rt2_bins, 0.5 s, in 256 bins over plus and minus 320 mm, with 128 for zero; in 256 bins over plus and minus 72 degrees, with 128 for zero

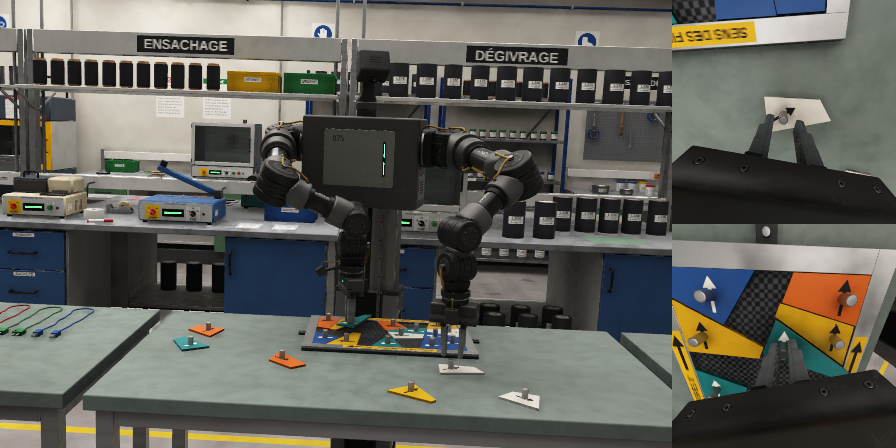R 315 36 44, 0 1 -100, -89 -46 0, 12. L 529 342 49, 0 0 -100, 8 100 0, 28. Base. Camera 2239 487 581, -96 -25 -14, -26 97 4

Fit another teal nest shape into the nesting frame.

0 128 130 123 127 128 128 255 128 128 119 127 128 128 189 128 128 128
